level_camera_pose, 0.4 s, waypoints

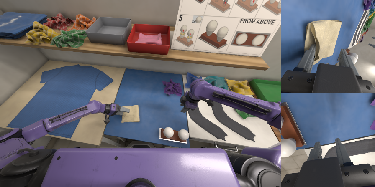R 274 558 249, 0 100 0, 20 0 98, 36. L -111 654 256, 82 57 6, 57 -82 3, 59. Base. Head 0 57. Camera 695, 0 84 54, 100 0 0
R569639312500600500520500598036 L472663314582557506557418503059 B500500500 E500500

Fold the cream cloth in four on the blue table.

R568639312500600500520500598036 L467660314572570504569428504060 E501500
